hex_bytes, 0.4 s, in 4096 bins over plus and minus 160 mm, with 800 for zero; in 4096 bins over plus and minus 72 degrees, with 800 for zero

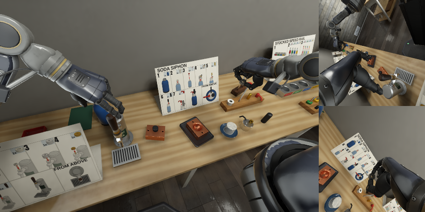R 321 349 428, 11 94 32, -54 -21 82, 8, tips 18 30 107, 18 62 108, 6 45 64, -10 42 58, -22 41 52. L -175 323 272, 2 98 20, -96 -4 27, 96, tips 15 12 123, 23 -106 124, 6 -106 125, -10 -40 67, -21 -39 60. Base. Head -17 49. Camera 726, 0 75 66, 100 0 0

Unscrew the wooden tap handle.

7FF7FE800800800800F3580080080080080080080080080080080080080080080078582388F8378839293F580273381080D8F480E7FF8D5800800800800800800800800800800800800
